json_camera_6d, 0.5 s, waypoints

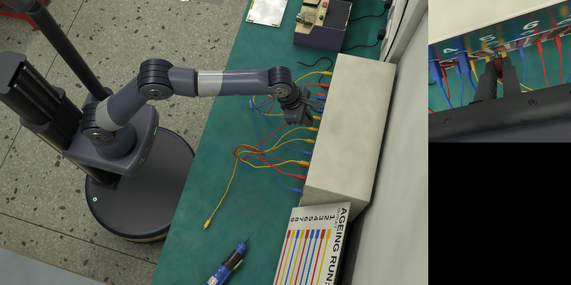R 296 -69 1357, 52 44 73, -30 90 -33, 11. Base. Camera 2248, -11 -36 -92
{"arm": {"position": [0.296, -0.069, 1.357], "rotation": [0.799, 0.052, -0.599, -0.303, 0.896, -0.326], "gripper": 0.011}, "base": [0.000, 0.000, 0.000]}

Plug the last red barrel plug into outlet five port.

{"arm": {"position": [0.311, -0.065, 1.354], "rotation": [0.799, 0.052, -0.599, -0.303, 0.896, -0.326], "gripper": 0.000}, "base": [0.000, 0.000, 0.000]}
